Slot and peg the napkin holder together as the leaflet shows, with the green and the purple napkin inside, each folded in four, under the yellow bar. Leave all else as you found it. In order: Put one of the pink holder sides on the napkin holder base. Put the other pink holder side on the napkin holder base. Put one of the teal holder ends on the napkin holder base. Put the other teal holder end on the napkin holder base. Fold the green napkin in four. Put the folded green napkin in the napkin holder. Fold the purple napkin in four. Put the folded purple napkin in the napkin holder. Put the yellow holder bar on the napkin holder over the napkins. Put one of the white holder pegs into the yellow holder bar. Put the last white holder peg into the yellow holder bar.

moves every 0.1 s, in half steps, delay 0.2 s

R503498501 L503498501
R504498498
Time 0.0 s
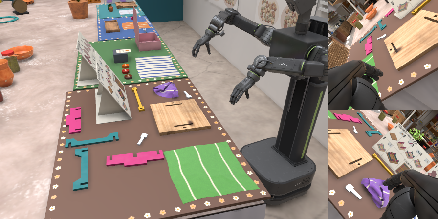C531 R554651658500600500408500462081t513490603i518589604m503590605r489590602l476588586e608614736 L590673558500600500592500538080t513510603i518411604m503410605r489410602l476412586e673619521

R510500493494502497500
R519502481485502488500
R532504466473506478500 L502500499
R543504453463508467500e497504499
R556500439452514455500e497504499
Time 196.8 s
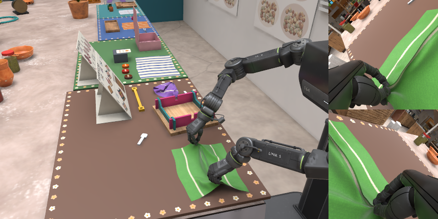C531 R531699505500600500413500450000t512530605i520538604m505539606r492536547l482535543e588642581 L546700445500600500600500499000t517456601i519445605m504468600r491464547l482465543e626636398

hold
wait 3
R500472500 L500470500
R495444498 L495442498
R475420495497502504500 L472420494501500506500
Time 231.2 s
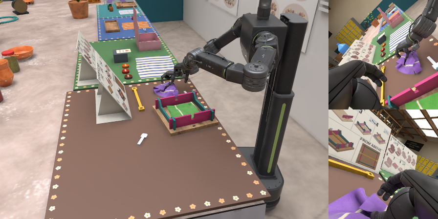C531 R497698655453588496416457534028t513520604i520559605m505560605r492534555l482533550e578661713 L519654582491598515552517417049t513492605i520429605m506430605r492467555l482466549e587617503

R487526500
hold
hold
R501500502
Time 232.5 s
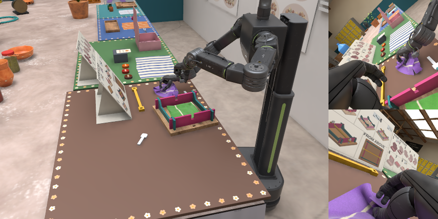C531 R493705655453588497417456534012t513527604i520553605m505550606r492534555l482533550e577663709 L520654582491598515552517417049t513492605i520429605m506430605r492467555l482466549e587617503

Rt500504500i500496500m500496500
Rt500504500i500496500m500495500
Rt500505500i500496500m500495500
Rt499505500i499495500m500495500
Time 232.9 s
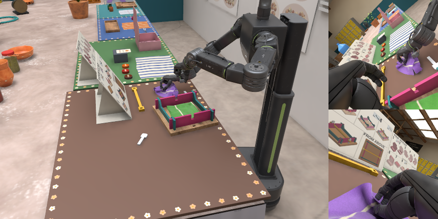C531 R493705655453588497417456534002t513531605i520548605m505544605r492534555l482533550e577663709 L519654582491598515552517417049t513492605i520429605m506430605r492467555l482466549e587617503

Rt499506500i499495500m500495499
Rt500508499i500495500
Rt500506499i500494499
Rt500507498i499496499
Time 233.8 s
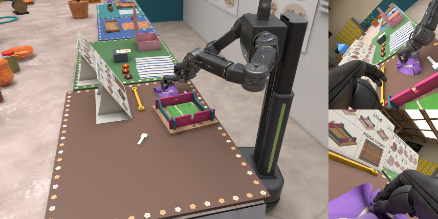C531 R493705655453588497417456534000t513534606i521541605m506542607r492534553l482533548e577663709 L519654582491598515552517417049t513492605i520429605m506430605r492467555l482466549e587617503

Rr500500498
Rr500500498l500500498
Rt502527488r500500498l500500498
Rr500500498
Rr500500498l500500498
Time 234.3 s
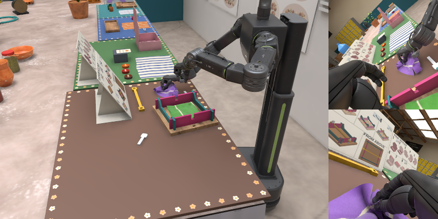C531 R493705655453588497417456534000t513535606i522540605m506542607r492534550l482533546e577663709 L519654582491598515552517417049t513492605i520429605m506430605r492467555l482466549e587617503

Rr500501498
Rt502527488l500501499
hold
R503494501r499501499
R503474501l500501499e493488508
R501452502e489480513
R501438502r500501499
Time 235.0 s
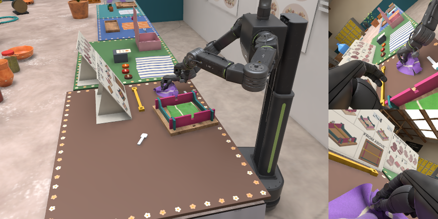C531 R493704655453588497417456534000t513535606i522540605m506542607r491535548l482534543e577663710 L519654582491598515552517417049t513492605i520429605m506430605r492467555l482466549e587617503

R503442501
R503460501
hold
hold
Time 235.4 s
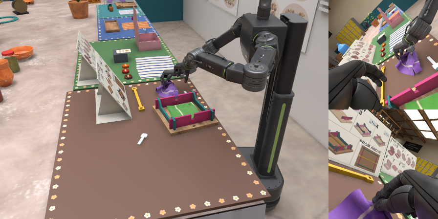C531 R493694655453588497417456534000t513535606i522540605m506542607r491536547l482535543e575660712 L520654582491598515552517417049t513492605i520429605m506430605r492467555l482466549e587617503

hold
hold
hold
hold
R503500501
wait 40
R497502506
R490506512
R488510515
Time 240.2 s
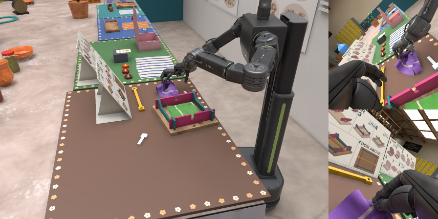C531 R493694655453588497417456534000t513535606i522540605m506542607r491536547l482535543e575660712 L519654582491598515552517417049t513492605i520429605m506430605r492467555l482466549e587617503

R489510514
R494506510t501518493i496496498m499491494r500500501l500500501
Rt500502498i498505500m500503497r500499505l501499504
Rt499490499i498513501m499511499r500497506l501498505
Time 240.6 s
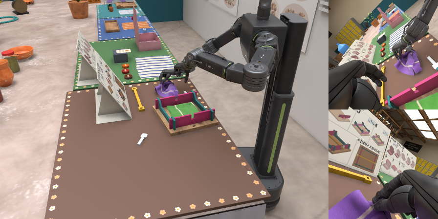C531 R491696657453588498417456534000t513535606i522540605m506543607r491536547l482535543e575660712 L519654582491598515552517417049t513492605i520429605m506430605r492467555l482466549e587617503

R501498502t499487499i499513500m498511498r500499506l500499505
Rt499487499i499510499m499510499
Rt500494500i499504500m500504500r500500503
Rm500501500l500500501
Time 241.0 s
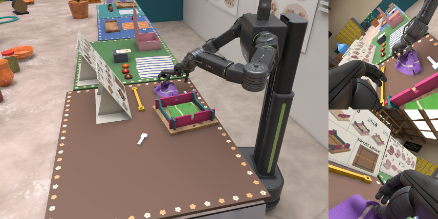C531 R491696657453588497417456534013t513527604i520553605m505553605r492534553l482533548e576660712 L520654582491598515552517417049t513492605i520429605m506430605r492467555l482466549e587617503

hold
Rt500501500i500499500m500499500
Rl501500501
hold
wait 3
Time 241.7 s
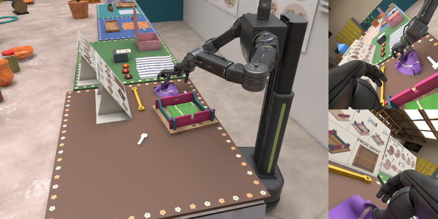C531 R491696657453588497417456534018t513524604i520555605m505555605r492533556l482533550e575660712 L519654582491598515552517417049t513492605i520429605m506430605r492467555l482466549e587617503

R502474504t500494500i500506500m500506500 Lt500494500i500505500m500505500l501501501
R501448511500496500500t500492500i500508500m500508500
R503434523502486499500e495462543 Lt500494500i500505500m500505500
R503438537504474495500 L501500506t500498500i500501500m500501500
R507454544508464494500 L494508523499492498500t500491499i499505500m500505499r500499499l500500499
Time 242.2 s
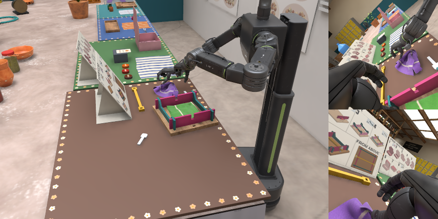C531 R491691658453588497416456533030t512518604i520561606m505561605r492533556l482533550e575657716 L519654582491598515552517417040t513487605i520433605m505434605r492467555l482467550e587617503

R506466546510460493500 L486520546496484497500t500498500i500502500m500502500r500499500l500500501
R507476548510458493500 L474534572495474494500t500490498i499506499m500506498r500499499l500500499
R507480548509458491500 L466542590492468493500t500504500i500499500m500499500r500500501l500500501
R507480548509458491500 L460546602492464493500t500504500
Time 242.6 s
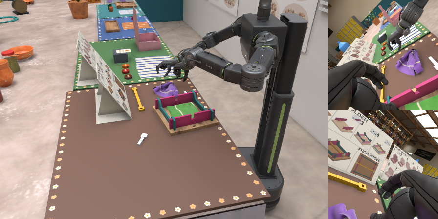C531 R491683664456590493411458516034t512516604i520563605m505563605r492533556l482533550e577650725 L518655585491599514556516419031t513481604i520437605m505438605r492466555l482467550e584618505

R507478548509458491500 L461548606492462493500
R509478547509458491500 L461550606493460495500
R508478545509458491500 L461550606493460495500
R508480545509458491500 L461554603493462495500e424532614
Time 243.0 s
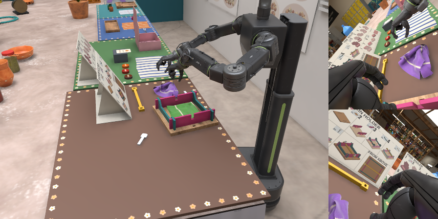C531 R493680673465593488408463487034t512516604i520563605m505563605r492533556l482533550e582637737 L511664604495600507574508433035t513484604i520436605m505437605r492466556l482467550e564625521

R508480545509458491500 L464560600493464495500
R508478545509458491500e501422520 L468566586495472496500
R506478546510458493500 L476570571496478497500
R506476546510460493500 L483572554497486499500
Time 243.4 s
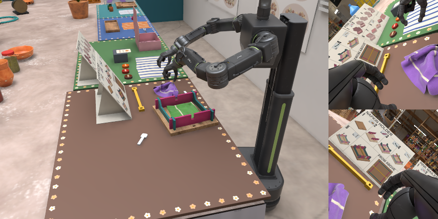C531 R494677681473595485413470462034t512516604i520563605m505563605r492533556l482533550e584625742 L504674621499600502587502451035t513485604i520436605m505437605r492466556l482467550e553631541

R505476545510460493500 L490572541498490501500
R506476542509458491500 L494574532
R508476541509458491500 L497576524
R507478539510458493500 L497570520
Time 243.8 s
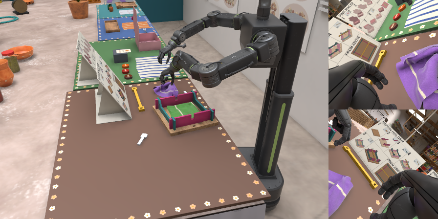C531 R495673689481597486423476440034t512516604i520563605m505563605r492533556l482533550e585618744 L500687631500600500591500458035t513485604i520436605m505437605r492466556l482467550e551638552

R508480537508458494500 L498560514
R507482530508464494500 L500538509
R508486523506474495500
R505490513504484498500
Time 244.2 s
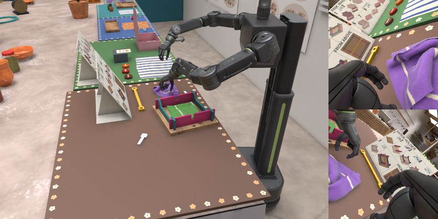C531 R496670697489599487440483422034t512516604i520563605m505563605r492533556l482533550e583619743 L500699635500600500591500459035t513485604i520436605m505437605r492466556l482467550e552644556

R503494505502494499500
hold
hold
hold
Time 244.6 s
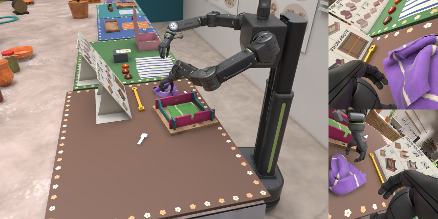C531 R497669699492599488447486417034t512516604i520563605m505563605r492533556l482533550e582619742 L500700635500600500591500459035t513485604i520436605m505437605r492466556l482467550e552644557

hold
R503498496
R503498494
hold
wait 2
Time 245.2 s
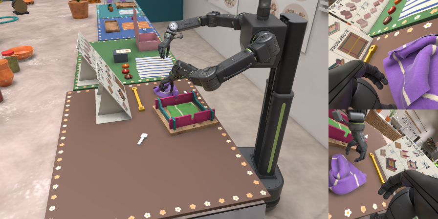C531 R497669699492599488447486417034t512516604i520563605m505563605r492533556l482533550e582619742 L500700635500600500591500459035t513485604i520436605m505437605r492466556l482467550e552644557

L502512499
L502526499
L502536499e503510510
L501534497
L501530497
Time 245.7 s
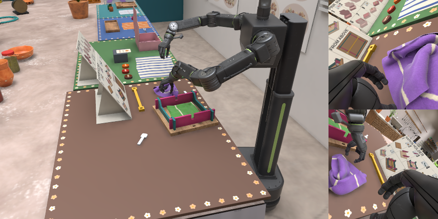C531 R497669699492599488447486417034t512516604i520563605m505563605r492533556l482533550e582619742 L500702635500600500591500459035t513485604i520436605m505437605r492466556l482467550e553645557

L504524498
L504516498
hold
hold
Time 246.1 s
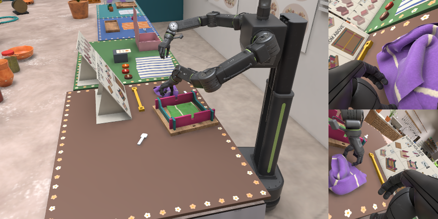C531 R497669699492599488447486417034t512516604i520563605m505563605r492533556l482533550e582619742 L500708635500600500591500459035t513485604i520436605m505437605r492466556l482467550e553647558

hold
R501498497
L502502499499500498500i501500500
L502504499
hold
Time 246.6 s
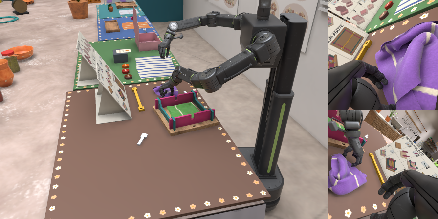C531 R497669699492599488447486417034t512516604i520563605m505563605r492533556l482533550e582619742 L500708635500600500591500459035t513485604i520436605m505437605r492466556l482467550e553647558

L502504499499500498500t500497500i500502500m500502500
Lt500495500i500504500m500504500
L504506498
Lt500496500i500504500m500504500
Lt500496500i500504500m500504500
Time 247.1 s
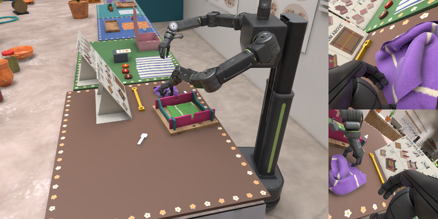C531 R497669699492599488447486417034t512516604i520563605m505563605r492533556l482533550e582619742 L499708635500600500591500459032t513483604i520437605m505438605r492466556l482467550e553647559

L503504496m500504500
L503506496t500496500i500504500m500504500
Lt500496500i500504500m500504500
Lt500496500i500504500m500504500
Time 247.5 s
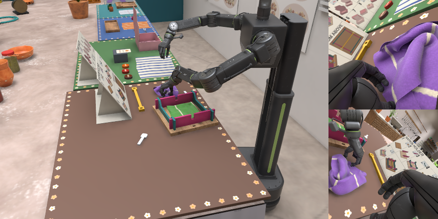C531 R497669699492599488447486417034t512516604i520563605m505563605r492533556l482533550e582619742 L499708635500600500591500459024t513479604i520440605m505444605r492466556l482467550e553647559

Lt500496500i500505500m500504500
Lt500496500m500504500
Lt500496500i500505500m500504500
Lt500496500i500505500m500504500
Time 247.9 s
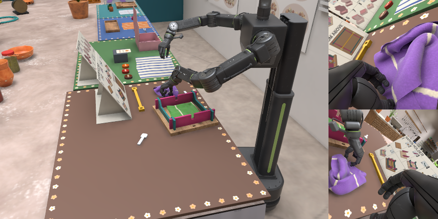C531 R497669699492599488447486417034t512516604i520563605m505563605r492533556l482533550e582619742 L499708635500600500591500459018t513476604i520442605m505448605r492466556l482467550e553647559

Lt500496500i500506500m500505500
L504506495t500496500i499500500m500505500
Lt500496500m500505500
Lt500495500m500505500
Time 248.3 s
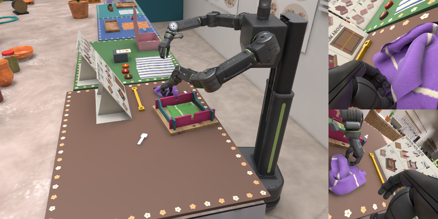C531 R497669699492599488447486417034t512516604i520563605m505563605r492533556l482533550e582619742 L499708635500600500591500459009t513471605i520445606m505453605r492466556l482467550e553647559

L503504496t500495500i500499500m500506500
Lt500494500m500501500
L503506496t500493499
Lt501489496i500505499m499506497r500500499l500500499
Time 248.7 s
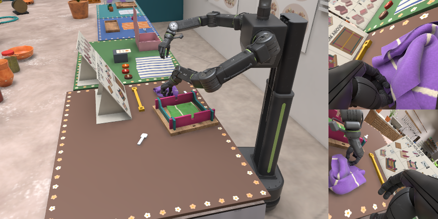C531 R497669699492599488447486417034t512516604i520563605m505563605r492533556l482533550e582619742 L499708635500600500591500459005t513469605i519444605m506457606r492466556l482467550e553647559

Lt502481492i499510498m498511495r500500497l500500498
Lt502475488i499512496m498515493l501500498
Lt502478489i499509497l501500498
Lr500500498l501500498
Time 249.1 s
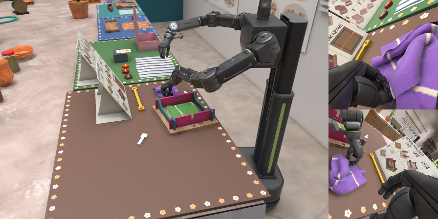C531 R497669699492599488447486417034t512516604i520563605m505563605r492533556l482533550e582619742 L499709635501600499591499459000t514462604i519450604m503459605r492466554l482467549e553647559

Lr500500498
Lr500500498l500500498
Lr500500498l500500498
L504500498r500500498
L509488491r500500498l500500498
L515474485t500482491r500500498
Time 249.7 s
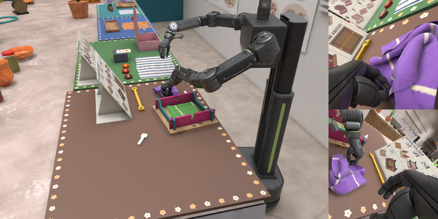C531 R497669699492599488447486417034t512516604i520563605m505563605r492533556l482533550e582619742 L499709635501600499591499459000t515461603i520449604m505460605r492466551l482467546e553647559

L518462479r500499498l500499499
L520454478l500499499
L519448481501502502500
L515444485r499499499l500499499
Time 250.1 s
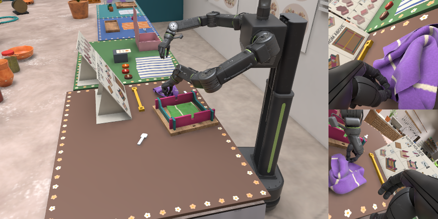C531 R497669699492599488447486417034t512516604i520563605m505563605r492533556l482533550e582619742 L501705633501600499591499459000t516461603i520449604m505461605r492466548l482467544e553646556

L509434491
L506428495e487464489
L503428496r500499499e486462491
L501438497
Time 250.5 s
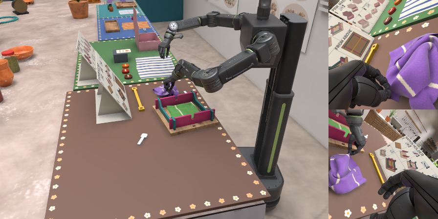C531 R497669699492599488447486417034t512516604i520563605m505563605r492533556l482533550e582619742 L504696631500600500591500458000t516461603i520449604m505461605r491465547l482465543e553642551

L501458497
hold
hold
hold
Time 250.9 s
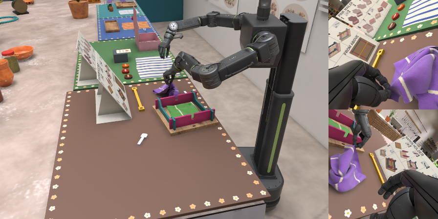C531 R497669699492599488447486417034t512516604i520563605m505563605r492533556l482533550e582619742 L504685631500600500591500458000t516461603i520449604m505461605r491464547l482465543e551637549

hold
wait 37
L496478509503500501500
L488458520503500505500
L480436531505502509500
